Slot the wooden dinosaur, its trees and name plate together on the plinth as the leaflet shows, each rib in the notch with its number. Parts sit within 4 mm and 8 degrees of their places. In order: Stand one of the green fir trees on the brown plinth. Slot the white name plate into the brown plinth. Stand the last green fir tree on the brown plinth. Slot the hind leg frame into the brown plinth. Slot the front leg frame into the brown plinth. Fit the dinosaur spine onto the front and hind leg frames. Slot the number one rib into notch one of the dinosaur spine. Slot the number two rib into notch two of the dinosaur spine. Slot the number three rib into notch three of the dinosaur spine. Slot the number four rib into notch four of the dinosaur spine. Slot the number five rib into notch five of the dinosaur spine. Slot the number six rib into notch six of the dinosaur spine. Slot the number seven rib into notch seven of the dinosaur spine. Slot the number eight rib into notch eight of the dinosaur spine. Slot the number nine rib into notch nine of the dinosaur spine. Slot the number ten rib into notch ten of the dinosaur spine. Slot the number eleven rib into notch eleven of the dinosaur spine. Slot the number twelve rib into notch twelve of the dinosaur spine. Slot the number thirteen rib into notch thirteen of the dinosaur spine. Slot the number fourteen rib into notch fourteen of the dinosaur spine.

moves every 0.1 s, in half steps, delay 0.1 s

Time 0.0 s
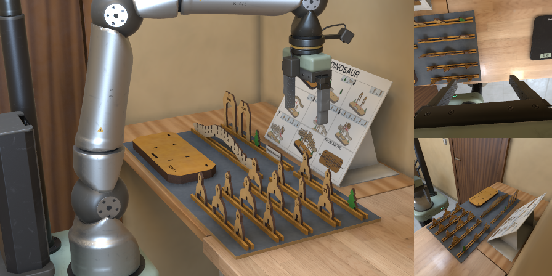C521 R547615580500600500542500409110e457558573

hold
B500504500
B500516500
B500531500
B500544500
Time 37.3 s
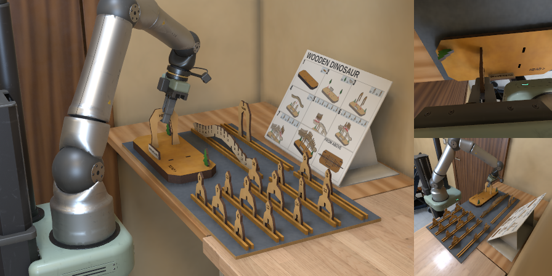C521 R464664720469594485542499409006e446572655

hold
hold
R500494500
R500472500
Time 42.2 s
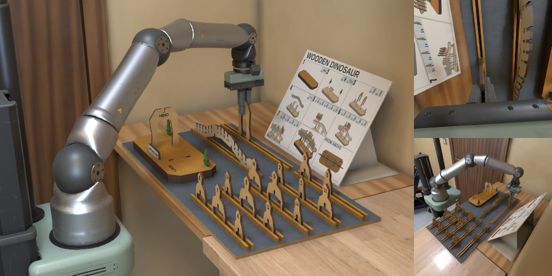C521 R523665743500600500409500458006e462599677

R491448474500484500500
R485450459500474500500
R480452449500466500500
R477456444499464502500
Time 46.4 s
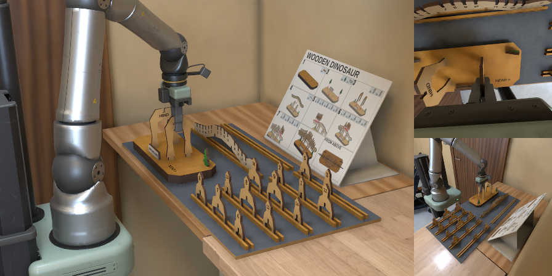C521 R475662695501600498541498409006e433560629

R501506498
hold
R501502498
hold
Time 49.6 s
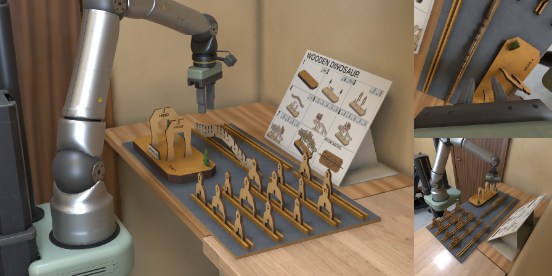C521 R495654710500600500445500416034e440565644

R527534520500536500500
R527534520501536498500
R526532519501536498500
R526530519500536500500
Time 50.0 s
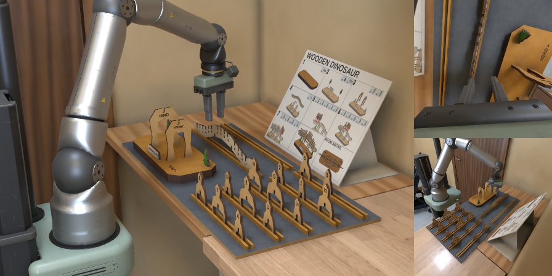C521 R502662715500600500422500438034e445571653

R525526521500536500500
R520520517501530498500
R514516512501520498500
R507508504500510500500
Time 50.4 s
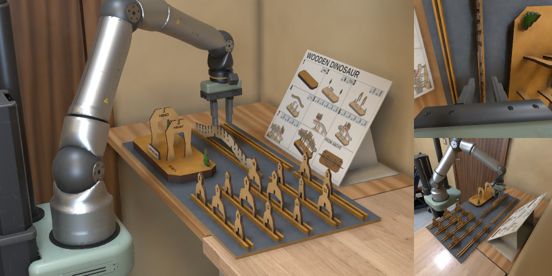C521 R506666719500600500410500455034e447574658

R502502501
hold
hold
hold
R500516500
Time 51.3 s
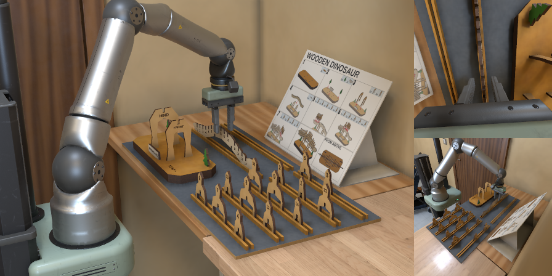C521 R506672719500600500409500458034e448577661

R500520500
R500512500
R500508500
hold
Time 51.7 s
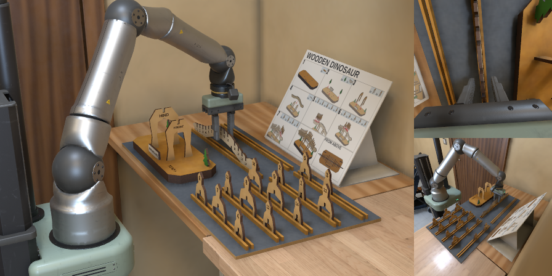C521 R506677719500600500409500458034e449578662

hold
R500500500500500500484
hold
hold
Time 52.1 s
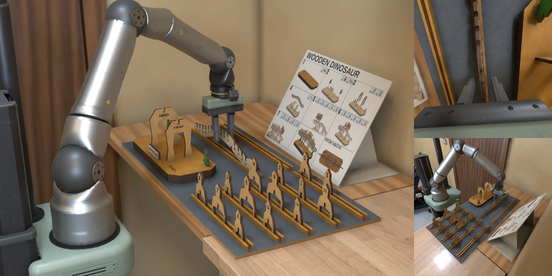C521 R506678719500600500409500458018e449578662

hold
R500500500500500500482
hold
hold
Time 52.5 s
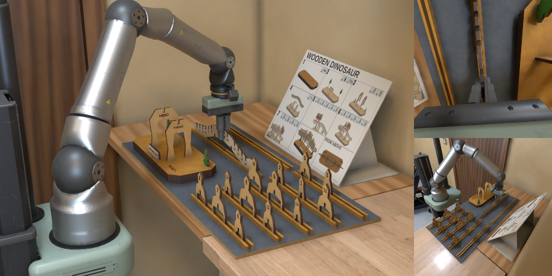C521 R506678719500600500409500458005e449578662

hold
R500496500
R500474500
R498448499
R484430494
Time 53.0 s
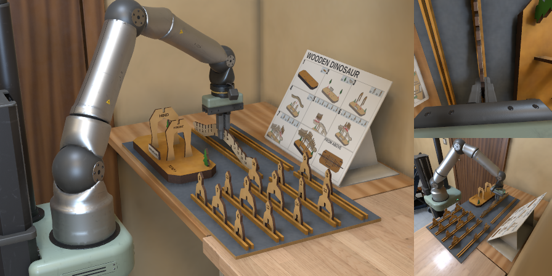C521 R506674719500600500409500458006e448576660

R466420490
R446416484
R433420478
R426428477
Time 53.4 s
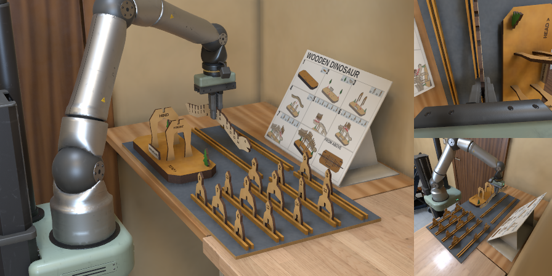C521 R499659717500600500409500458006e442570653

R426436477
R426452477
R426470477
R430494478
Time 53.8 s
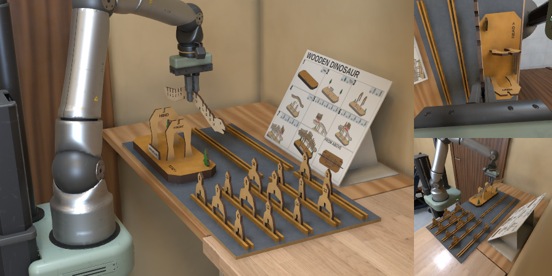C521 R483645712500600500409500458006e433563640

R436514480
R458526488
R481530495
R494520498
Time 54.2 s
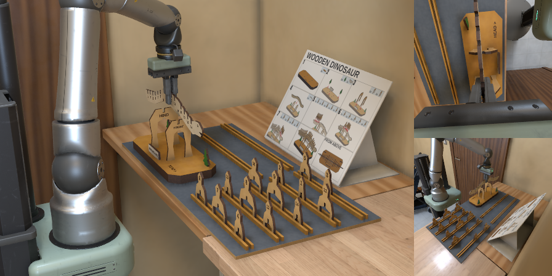C521 R470646708500600500409500458006e429560632

R497506500
R500500500
hold
hold
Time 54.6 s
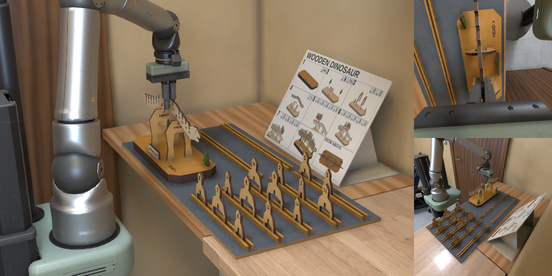C521 R469649707500600500409500458006e429560632

hold
R499508502
R499514502
R499518502
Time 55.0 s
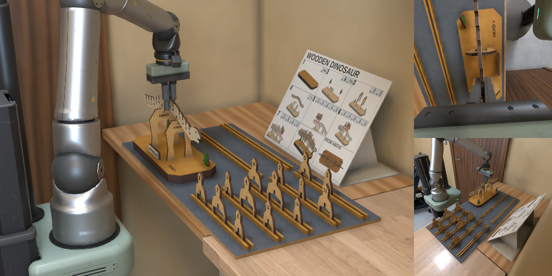C521 R469650707500600500409500458006e429560632

R500516500
R500514500
R500514500
R500514500
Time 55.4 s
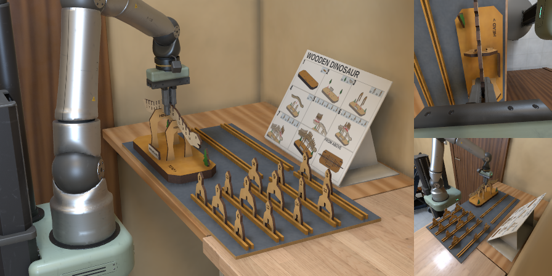C521 R469654708500600500409500458006e429561634

R500514500
R500510500
hold
hold
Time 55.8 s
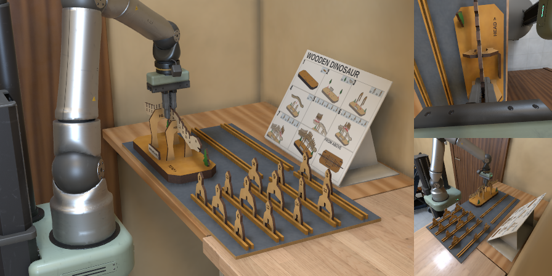C521 R469656708500600500409500458006e430561635

R500502500500500500510
hold
hold
hold
R502488501
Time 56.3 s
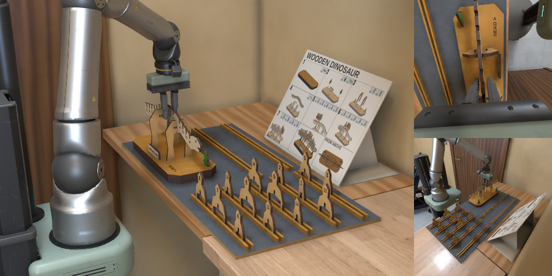C521 R469656708500600500409500458016e430561635

R500466500
R501450498
R504444498
R516452493
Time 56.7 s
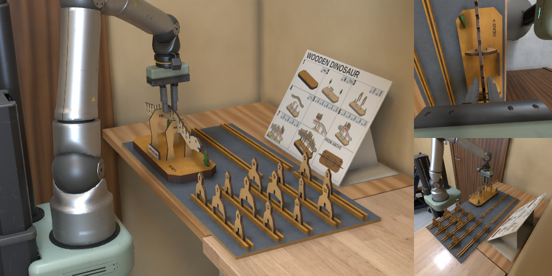C521 R469648708500600500409500458016e429560632

R534464484
R557478472500500500518
R577492460
R589506452
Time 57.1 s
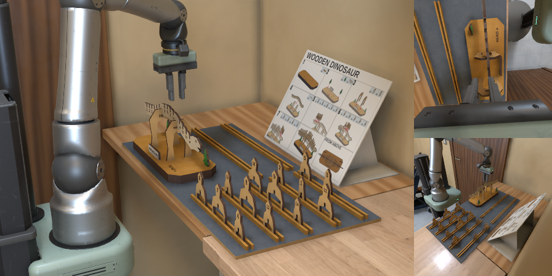C521 R479641703500600500409500458034e431560630

R593516448
R592522444
R590528439
R588532438e526510519
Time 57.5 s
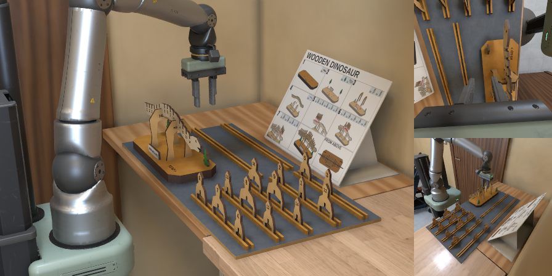C521 R496644693500600500409500458034e435560631

R585534436e529512522
R582534433
R580534429
R579534428
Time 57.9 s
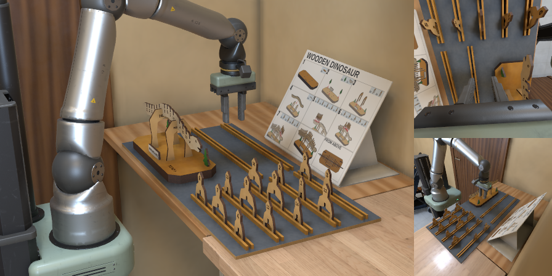C521 R515652678500600500409500458034e442563635

R576534425
R574534421
R571532418
R569530417
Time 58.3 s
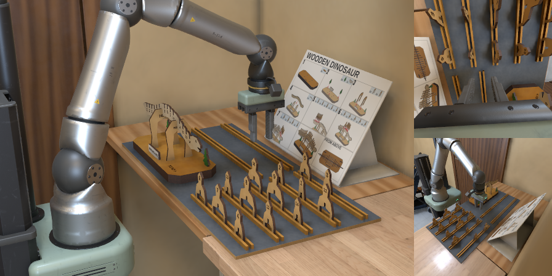C521 R534660659500600500409500458034e455568638

R568528416
R561526418
R551524423
R539522438
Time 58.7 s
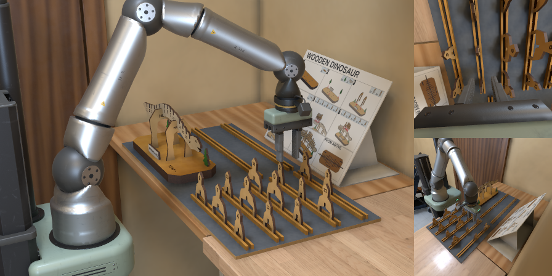C521 R547666643500600500409500458034e464571637

R525518461
R514512480
hold
hold
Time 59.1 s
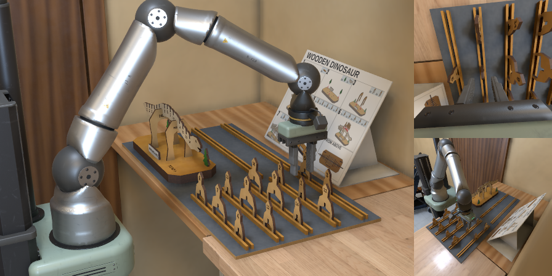C521 R553670634500600500409500458034e470574635

hold
R500514500
R497528500
R497532500
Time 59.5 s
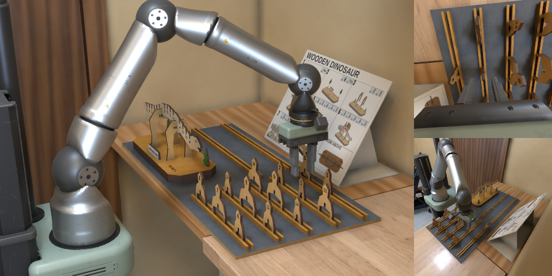C521 R553671634500600500409500458034e471574635

R497526500
R500518500
R500512500
hold
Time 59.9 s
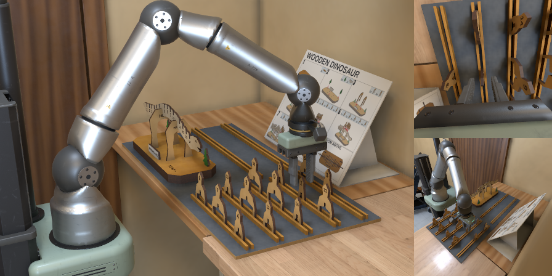C521 R553677634500600500409500458034e473576636

hold
R500500500500500500484
hold
hold
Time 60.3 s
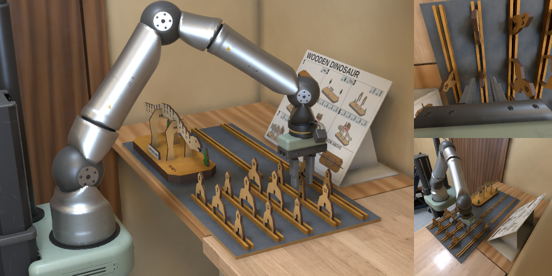C521 R553677634500600500409500458018e473576636

hold
R500500500500500500482
hold
hold
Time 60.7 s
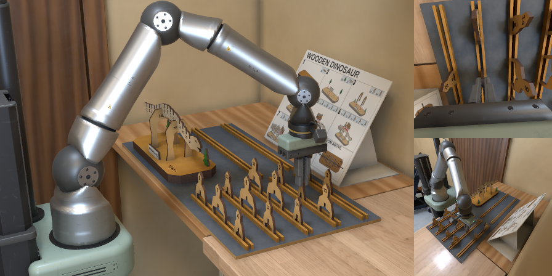C521 R553677634500600500409500458005e473576636

hold
R500496500
R500484500
R500470500
R495460506500498500500
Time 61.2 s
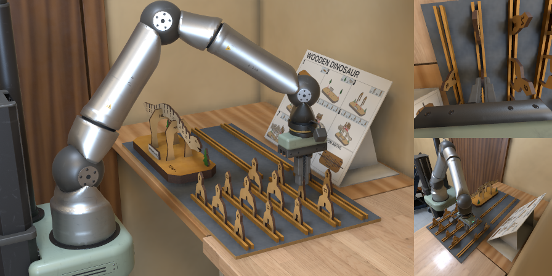C521 R553676634500600500409500458005e472576636

R488458514500494500500
R477458525500490500500
R466460537500486500500
R454462552500480500500
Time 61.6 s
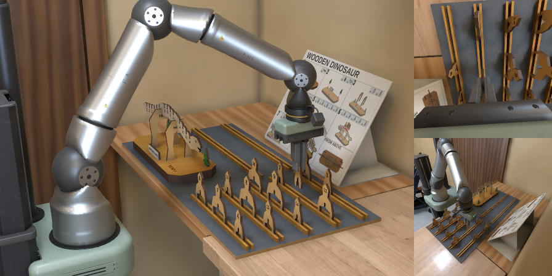C521 R550667637500600500411500454005e467572634

R443464565499476502500
R436468574499472502500
R432470579502470501500
R428470580502468501500
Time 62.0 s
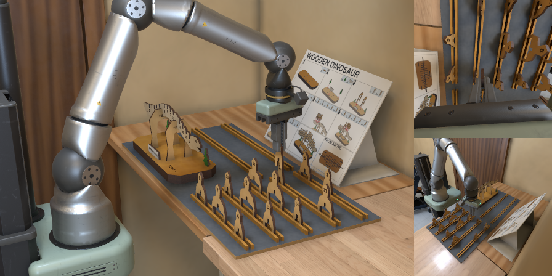C521 R538659650500600500421500439005e456567633

R428470580500468500500
R426472582500468500500
R428472580500468500500
R428472580500470500500
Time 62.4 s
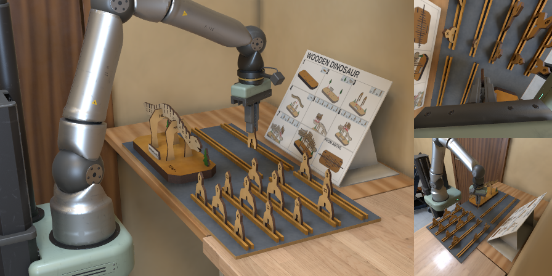C521 R522652668500600500438500422005e445563631

R429472582500470503500
R429470582500468503500
R429470582500468500500
R426472582500468500500
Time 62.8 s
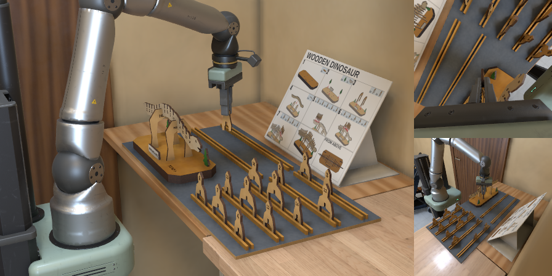C521 R506646686499600500458500409005e440561631

R428474580502470501500
R429476582502470501500
R428476580500468500500
R428480580500468500500
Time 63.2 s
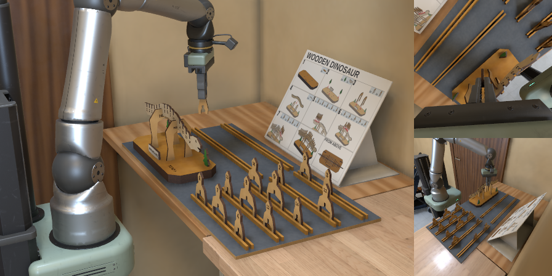C521 R488639706500600500484500401005e436562635

R428484580500468500500e486510538
R429490582500468500500
R428496583500470500500
R429502582502470501500
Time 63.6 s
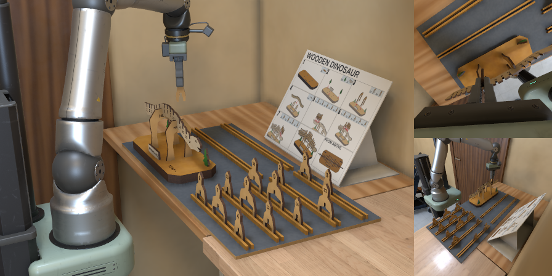C521 R473636724500600499508499400005e434565645

R429510579502468501500
R433516574500470500500
R439522569500474500500
R450528557502478501500
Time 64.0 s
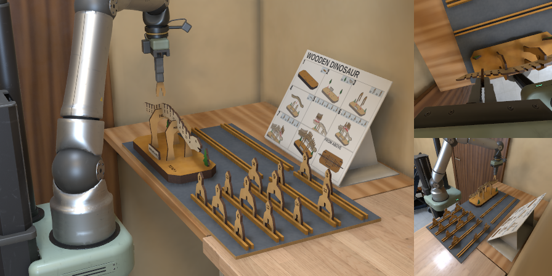C521 R459638739500600499528499404005e433569653

R461530543502482501500
R474528528500490500500
R486524517500494500500
R494512508
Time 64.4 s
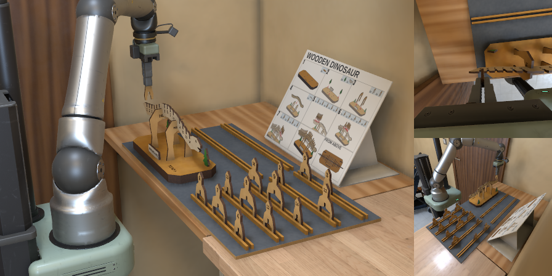C521 R450644749500600499541499409005e432574662

R499504502
hold
hold
hold
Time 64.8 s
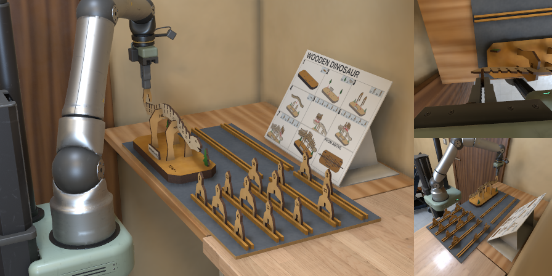C521 R449646750500600500542500409005e432574662

hold
hold
R501500498
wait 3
R500506500
R498514499
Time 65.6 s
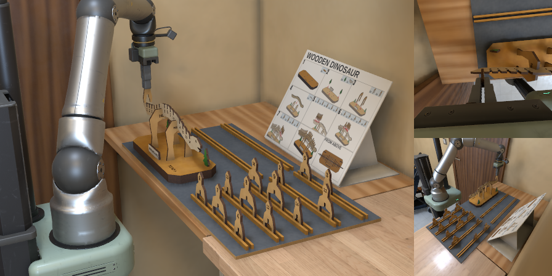C521 R450646750500600500542500409005e432574662

R498520499
R498522499
R500522500
R500522500
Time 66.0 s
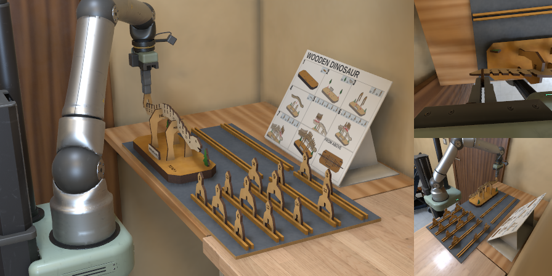C521 R449651750500600500542500409005e432575663

R500522500
R500518500
R500514500
R500512500
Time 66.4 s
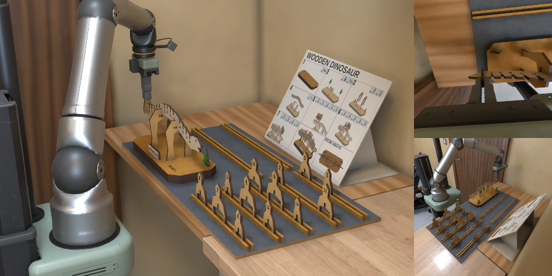C521 R449655749500600500542500409005e432575663

hold
hold
hold
R500500500500500500510
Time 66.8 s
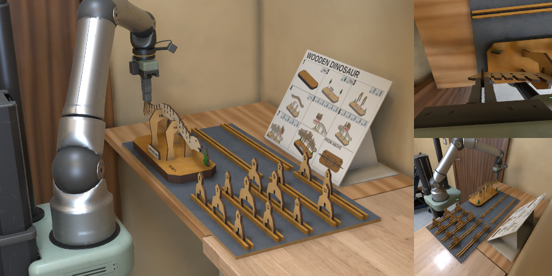C521 R449656750500600500542500409005e432575664

R500500500500500500507
hold
hold
R500488500
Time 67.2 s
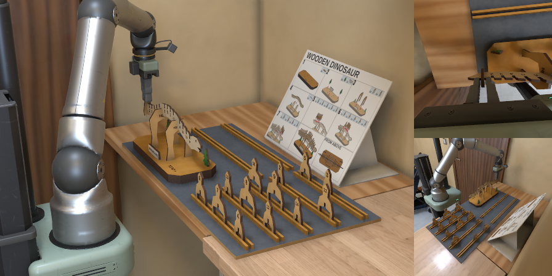C521 R449656750500600500542500409012e432575664

R500464500
R505450497500502500500
R516450490500504500500
R535460480500510500500
